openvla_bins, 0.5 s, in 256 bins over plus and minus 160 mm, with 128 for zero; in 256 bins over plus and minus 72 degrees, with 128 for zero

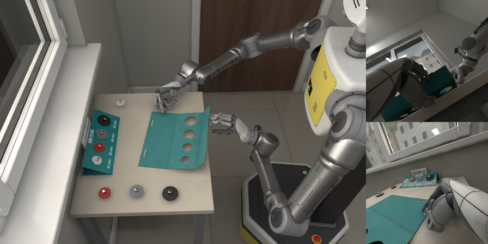R -86 -45 1413, -10 99 -7, -98 -11 -19, 0, tips 22 47 87, 19 49 134, 7 47 80, -11 43 72. L 127 13 1328, -94 5 34, 29 68 68, 47, tips 13 -19 134, 25 -83 135, 6 -81 135, -11 -84 131. Base. Camera 1838, -1 -66 -75

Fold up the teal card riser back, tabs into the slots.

128 128 128 128 128 128 0 128 128 128 128 130 128 128 128 128 128 128 128 85 95 98 124 143 116 121 128 128 128 128 128 128 128 126 128 128 128 128 128 128 128
